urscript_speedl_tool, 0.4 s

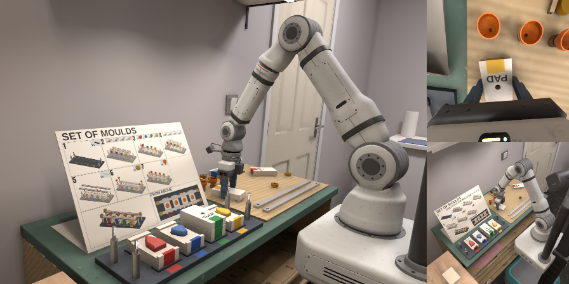R 77 382 1077, 0 100 0, 45 0 89, 63. Base. Camera 1286, 1 18 98, 100 -6 0

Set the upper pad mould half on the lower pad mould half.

speedl(in_tool([-0.001, -0.003, -0.017, 0.00, 0.00, -0.05]), a=5)
rq_move(135)
set_base([0.000, 0.000, 0.000])
